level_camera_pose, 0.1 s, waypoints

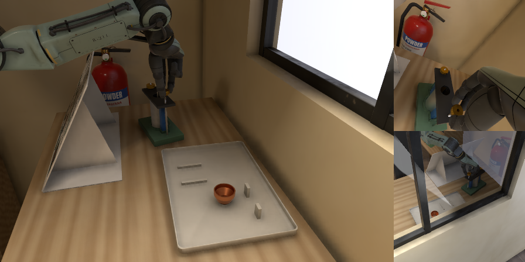R -94 312 808, 0 100 0, 17 0 98, 19, tips 20 35 148, 31 73 150, 8 73 149, -14 52 68. Camera 1289, 0 49 87, 100 0 0
R476578452500600500517500598019t500500500i500500500m500500500r500500500

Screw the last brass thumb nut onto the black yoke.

R476579452500600500518500598004t501512497i499494498m500495498
